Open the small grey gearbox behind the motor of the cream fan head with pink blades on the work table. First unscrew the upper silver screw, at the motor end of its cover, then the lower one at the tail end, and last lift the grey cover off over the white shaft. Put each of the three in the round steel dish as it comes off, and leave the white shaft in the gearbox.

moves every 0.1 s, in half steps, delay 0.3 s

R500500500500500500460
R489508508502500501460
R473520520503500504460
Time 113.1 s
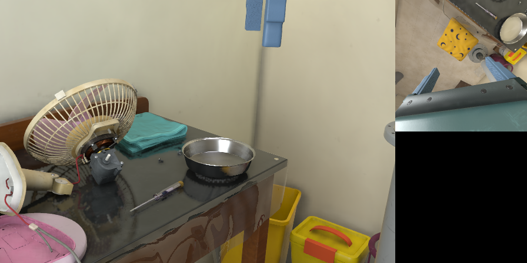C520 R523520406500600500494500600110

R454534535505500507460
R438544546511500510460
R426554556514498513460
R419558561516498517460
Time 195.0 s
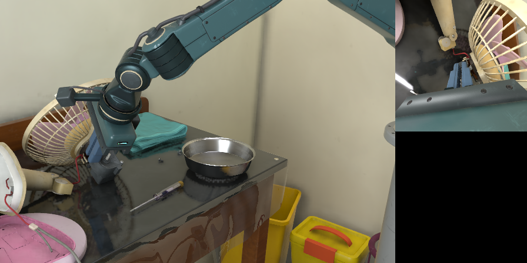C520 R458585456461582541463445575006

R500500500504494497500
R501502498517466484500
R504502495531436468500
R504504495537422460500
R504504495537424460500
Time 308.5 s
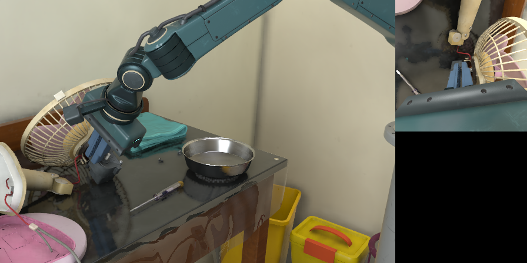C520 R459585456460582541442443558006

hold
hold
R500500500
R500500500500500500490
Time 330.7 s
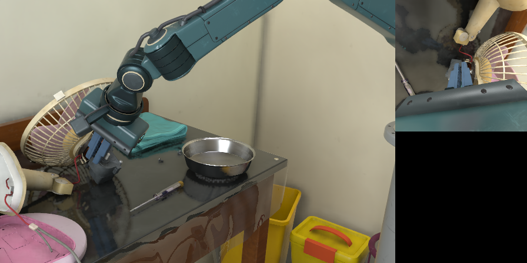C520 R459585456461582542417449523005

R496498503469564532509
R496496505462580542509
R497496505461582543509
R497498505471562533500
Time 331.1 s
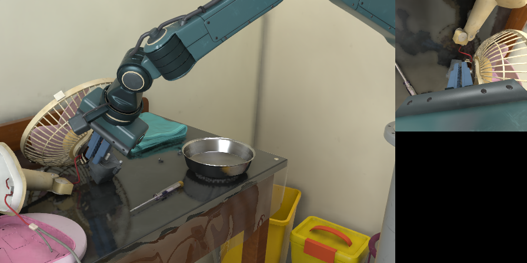C520 R459585456461582541426445540006

R498498504486528515500
R499500502496508503500
hold
hold
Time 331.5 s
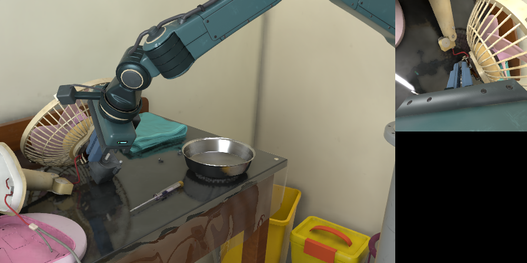C520 R458585456460582541471446579006

R500500500500500500490
hold
R500500500504494497500
R501502498517466484500
R504502497531436468500
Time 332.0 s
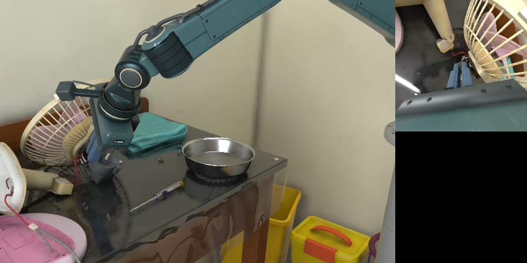C520 R458585457461582541472446580006

R504504495538420458500
R504504495539418457500
R502502496529438467500
R501502498514468485500
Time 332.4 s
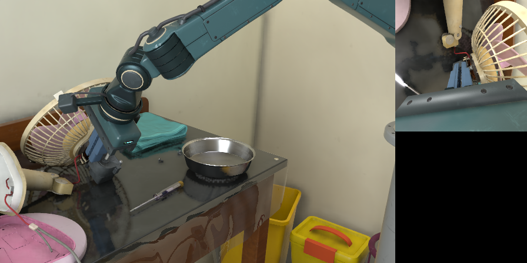C520 R459585456461582542436443551005

hold
hold
R501500498500500500509
hold
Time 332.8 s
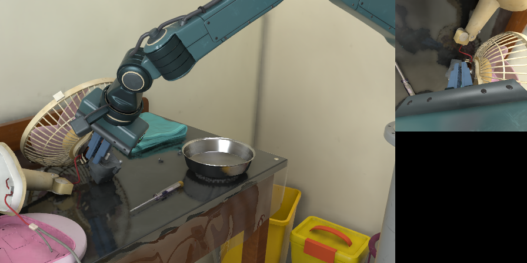C520 R459585456461582542417449522005

R498500499496506503500
R497498501483534516500
R496498503469564532509
R497496505462580542509
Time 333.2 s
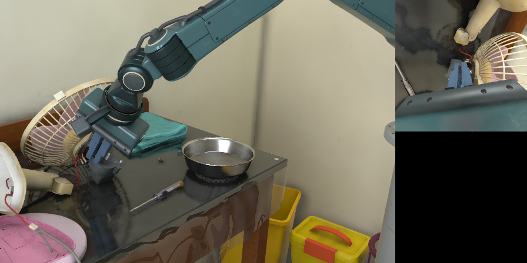C520 R459585456461582542418448524005

R497496505461582543509
R497498505469562532509
R498498504486530515509
hold
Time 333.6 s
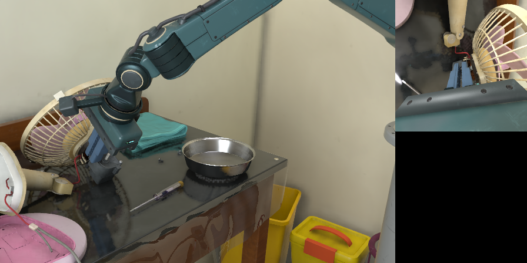C520 R459585456460582541458444571006

R500500500
R500500500500500500490
hold
hold
R501500498510478489500
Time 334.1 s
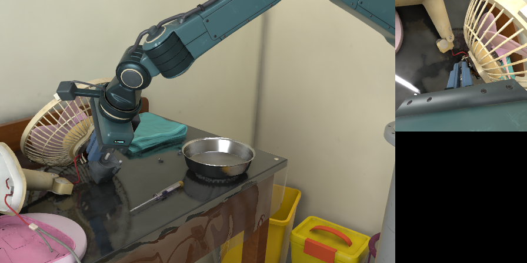C520 R458585457460582541472446579006

R502502496526446473500
R504502495536426462500
R504502495541420457500
R504502497533432465500
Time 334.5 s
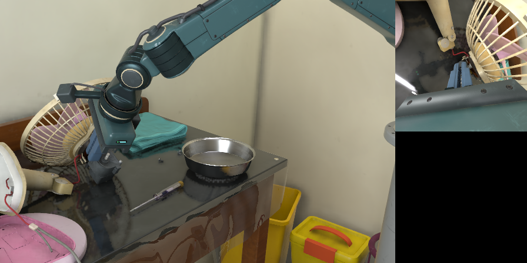C520 R458585456460582541454443568005

R501502498519462480500
hold
hold
R500500500
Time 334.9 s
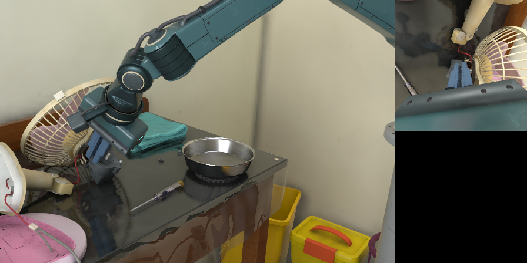C520 R459585456461582542419448526005

R500500500498500499509
hold
R498500499492514507500
R497498501477546524500
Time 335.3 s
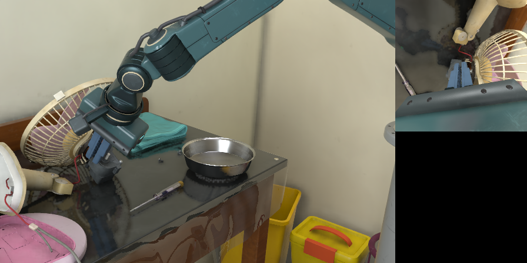C520 R459585456461582542419448526005

R496498503466572537500
R497496505462582542509
R498498504465574536509
R498498504478544523509
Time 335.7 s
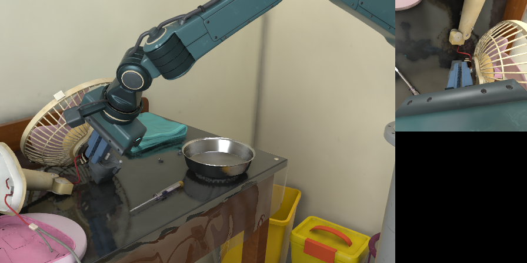C520 R459585456461582541438443554006

hold
R499500502499502502500
hold
R500500500
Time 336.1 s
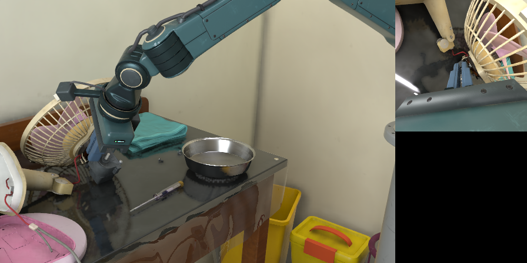C520 R458585457461582541471446579006

R500500500500500500490
hold
R500500500504490495500
R501502498520462481500
R502502496534434467500
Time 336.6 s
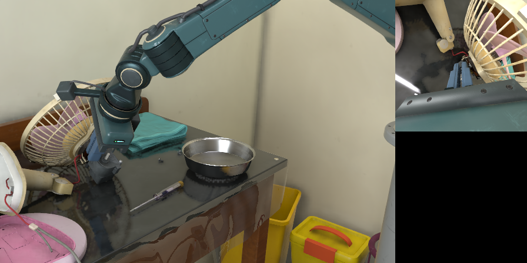C520 R458585457461582541471447580006

R504504495540418459500
R504504495538418458500
R504502497526446470500
R501502498511478487500
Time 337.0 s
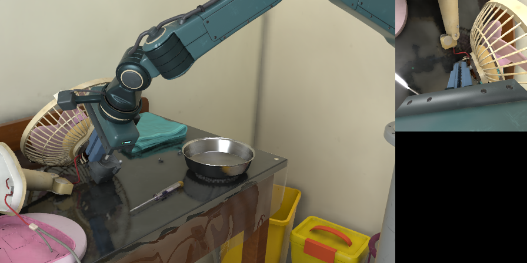C520 R459585456460582542441442556005

R501500498
hold
hold
R500500500500500500509
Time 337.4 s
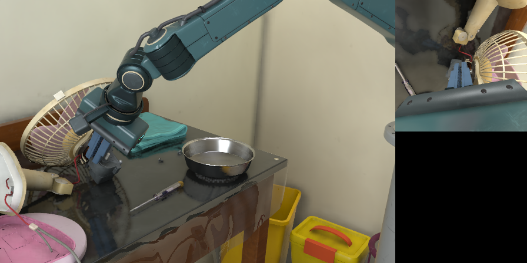C520 R459585456461582542418448525005

R500500500496504503500
R497498501483534516500
R496498503469566532509
R496498505462580542509
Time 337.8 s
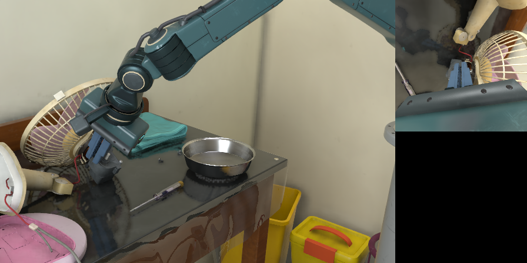C520 R459585456461582542418448525005

R496496505462580542509
R497498505473558529509
R498498504487528514500
hold
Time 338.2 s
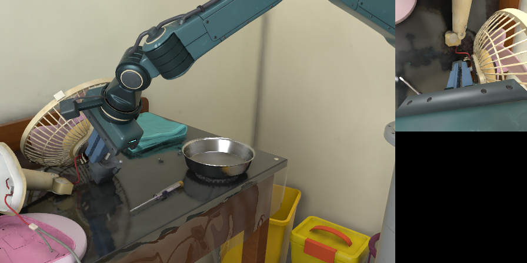C520 R459585456460582541452443567006

hold
R500500500500500500490
R500500500504494497500
R501502498517466484500
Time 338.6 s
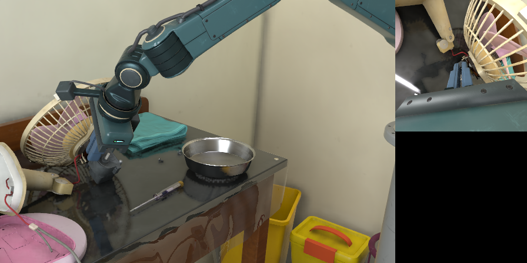C520 R458584457461582541472446580006

R502502496532434466500
R504504495540418459500
R504504495541416457500
R504502495529438467500
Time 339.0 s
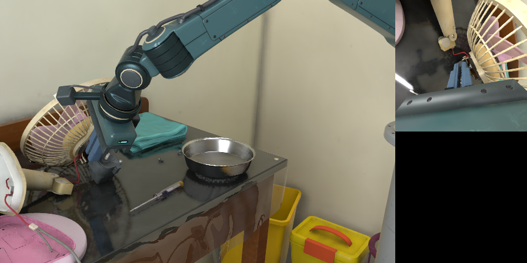C520 R458585456461582541448443564005

R502502496514470485500
R501500498
R500500500501498498500
hold
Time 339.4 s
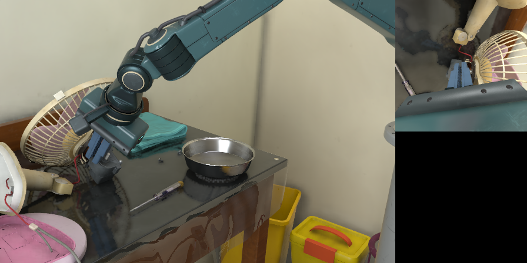C520 R459585456460582542417449522005

hold
R500500500499500502509
hold
R500500500496506503500
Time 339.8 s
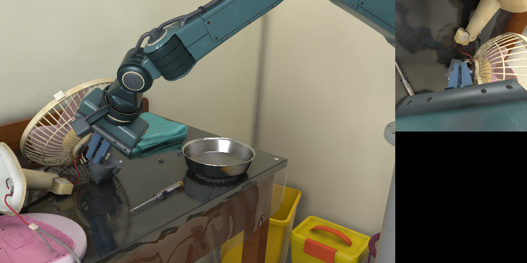C520 R459585456461582541416449521005

R497498501483534516500
R496498503469566532509
R496498505463582540509
R497496505459584543509
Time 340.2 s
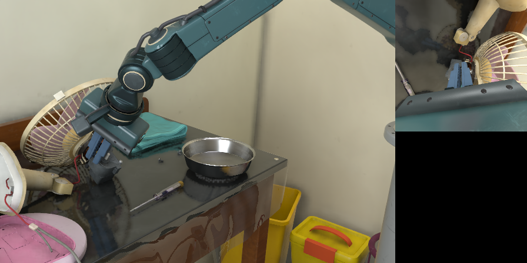C520 R459585456460582541422446532006

R498498504468564534500
R499498502486530515509
R499500502498508504500
hold
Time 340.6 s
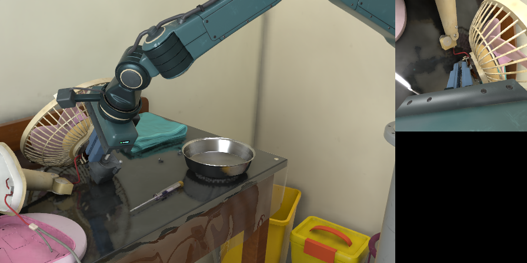C520 R458585456460582541468446578006

hold
R500500500500500500490
hold
R500500500502494496500
R503502499515468483500
R504502497531438468500
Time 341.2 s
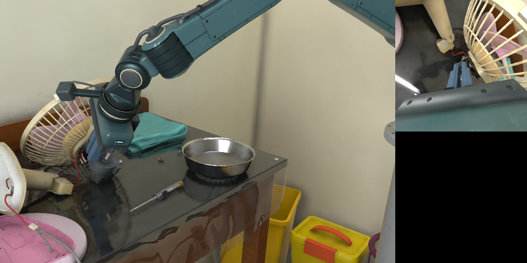C520 R458585457460582542471446579006

R504504495539420461500
R504504495538418458500
R503502495533432465500
R502502496519462480500
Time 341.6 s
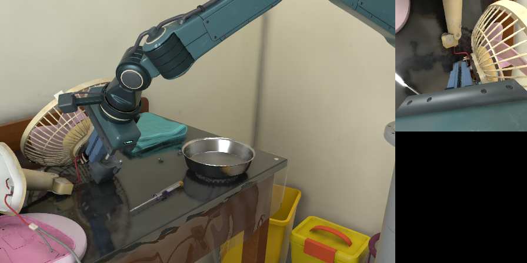C520 R459585456460582542436443552005

hold
hold
R500500500500500500509
R500500500496506503500
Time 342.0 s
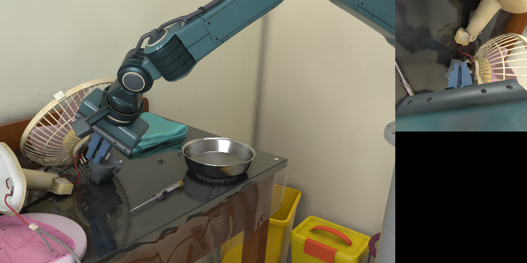C520 R459585456460582542416449520005

R497498501483534516500
R496498503469564532500
R496496503462580542500
R497496505460580541509
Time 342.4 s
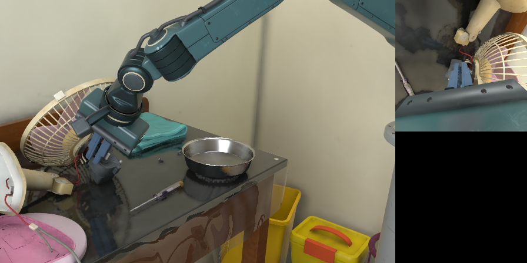C520 R459585456461582542421447530005

R500498504466568533509
R500498504482538518500
R499500502
hold
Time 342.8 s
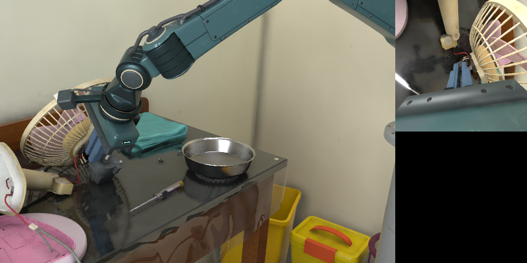C520 R458585456461582541466446577006

hold
R500500500500500500490
R500500500504494497500
R501502498517466484500
R502504496531436468500
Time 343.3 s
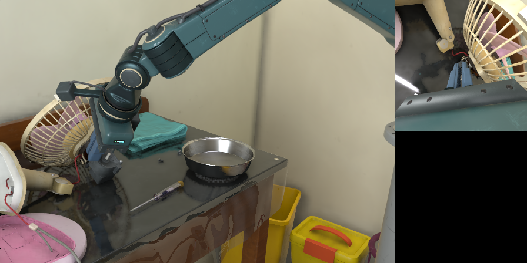C520 R458585457461582542471446579006

R504504495538420458500
R504504495539416457500
R504504495533430465500
R504502497519462480500
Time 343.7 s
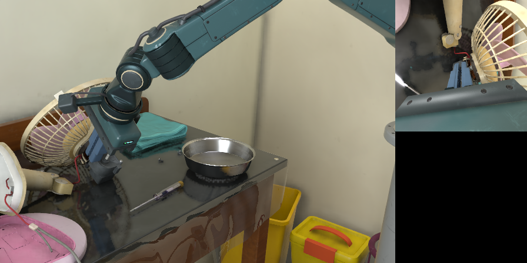C520 R459585456461582542436443551005

hold
hold
R500500500498500499509
R500500500496506503500
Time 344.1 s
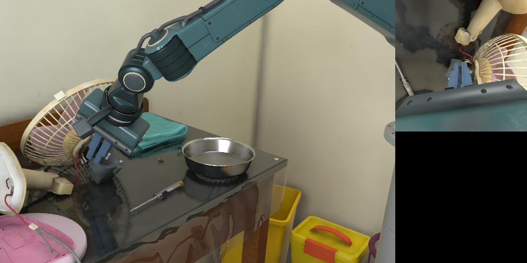C520 R459585456461582542416450519005

R497498501483534516500
R496498503469564532509
R496496505462580542509
R497496505461582543509
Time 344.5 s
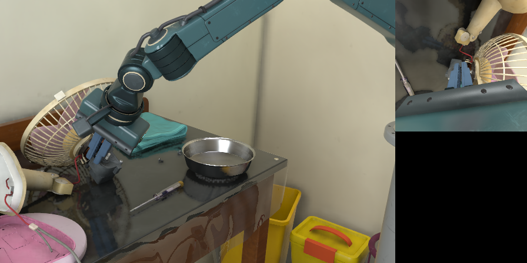C520 R459585456461582542420447529006

R497498505467568535509
R498498504482538518500
R499500502
R502500501499502502500
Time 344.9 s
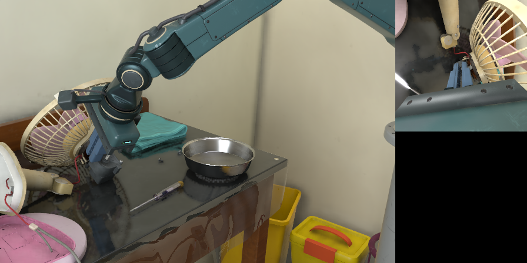C520 R459585456460582541465445576006

hold
hold
hold
R500500500501500498490
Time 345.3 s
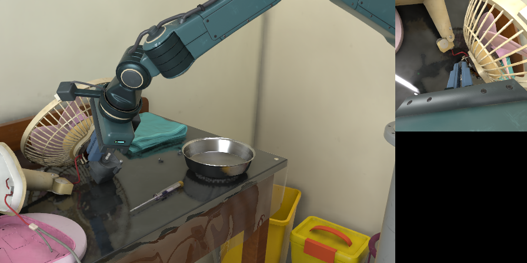C520 R459584457460582541471446579006

R500500500502494496500
R501502498515466483500
R502504496531436468500
R503504495539420461500
R504504495540418459500
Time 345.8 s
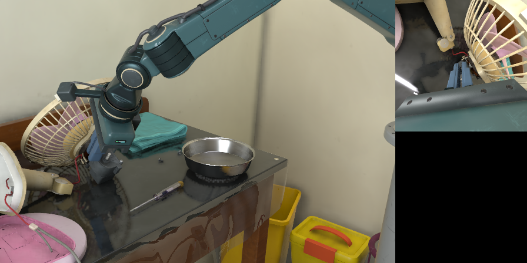C520 R459585456461582541461445574006

R504504497533432465500
R502502496519462480500
hold
hold
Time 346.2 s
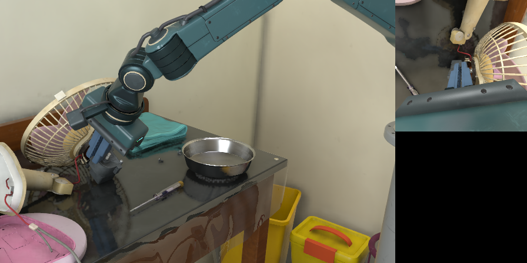C520 R459585456460582542418448524005

hold
hold
R500500500498500499509
R500500500496506503500
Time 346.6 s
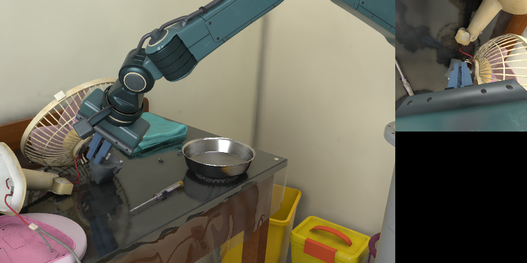C520 R459585456460582542416450519005

R497498501483534516500
R496498503469564532500
R497496505463580540509
R497496505461582543509
R497498505467568535509
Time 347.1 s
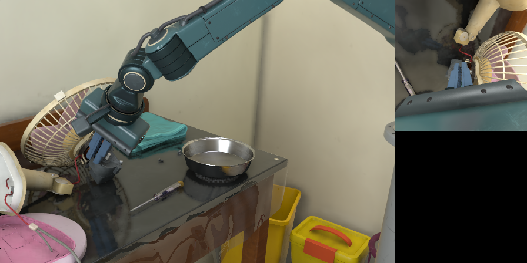C520 R459585456461582541424446536006

R498500504482536518500
hold
R501500503500502500500
hold
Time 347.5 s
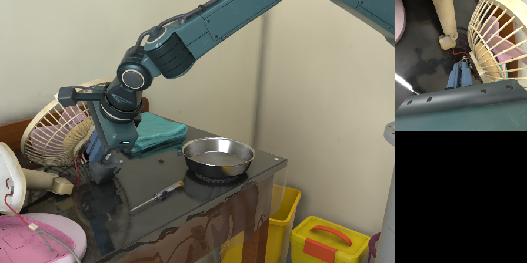C520 R459585456460582541469446578006

hold
R500500500
R500500500500500500490
hold
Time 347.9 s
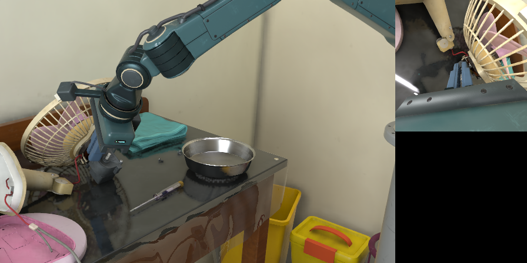C520 R459585457461582542471446579006

R501502498508484493500
R502502496522454477500
R503504495534428463500
R503504495538418458500
R504504495537422460500
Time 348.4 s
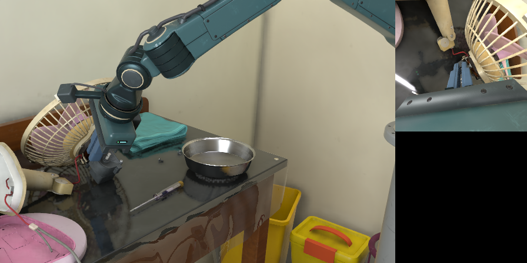C520 R459585456460582542457443570005

R502502496524450474500
hold
hold
hold
